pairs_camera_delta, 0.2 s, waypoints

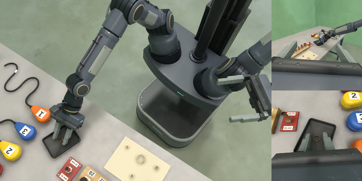R -280 178 906, -37 88 30, -87 -44 21, 34. L 255 25 676, -99 12 1, -9 -83 54, 110. Camera 912, 1 -45 -89

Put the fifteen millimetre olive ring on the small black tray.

R: position x=+3 y=-18 z=-26 | L: position x=+0 y=+0 z=+0 rotation rx=-0.1 ry=+0.0 rz=+0.0
